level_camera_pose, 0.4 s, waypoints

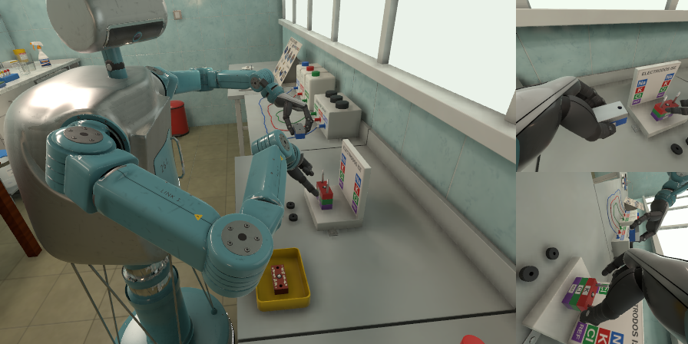R 122 449 685, 61 79 1, 3 -4 100, 52, tips 15 1 125, 15 93 126, 7 43 71. L 112 395 913, 5 77 -64, -100 0 -8, 25, tips 15 -26 124, 21 -66 126, 4 -67 126. Base. Camera 561, -3 51 86, 100 6 0
R531612421561579501503496600052t500500500i500500500m500500500 L528599478505577436400500492025t500500500i500500500m500500500 B500500500

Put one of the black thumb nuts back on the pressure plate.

R526612417549587494529490595053t500499500m500501502 L528599478505576436400500493010t502482495i499512497m500503499
